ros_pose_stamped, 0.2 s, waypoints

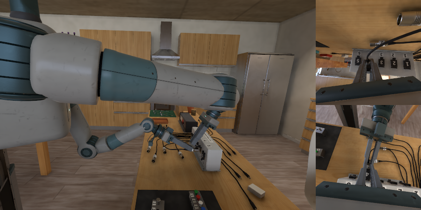R 677 -83 108, -41 26 -87, 53 85 0, 14. L 662 -74 72, 70 -55 -45, 52 83 -20, 18. Base. Camera 134 -562 453, 53 82 -21, 84 -54 3
right_pose: {position: {x: 0.6767, y: -0.0827, z: 0.1084}, orientation: {x: -0.264, y: -0.931, z: -0.070, w: 0.241}}
right_gripper: {position: 0.0136}
left_pose: {position: {x: 0.6616, y: -0.0739, z: 0.0720}, orientation: {x: 0.184, y: 0.832, z: -0.227, w: 0.472}}
left_gripper: {position: 0.0175}
base: {forward: 0.0000, left: 0.0000, turn_left: 0.000}

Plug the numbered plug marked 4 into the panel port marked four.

right_pose: {position: {x: 0.6755, y: -0.0844, z: 0.1088}, orientation: {x: -0.263, y: -0.931, z: -0.067, w: 0.242}}
right_gripper: {position: 0.0099}
left_pose: {position: {x: 0.6646, y: -0.0755, z: 0.0722}, orientation: {x: 0.181, y: 0.832, z: -0.225, w: 0.473}}
left_gripper: {position: 0.0002}
base: {forward: -0.0001, left: -0.0002, turn_left: 0.000}
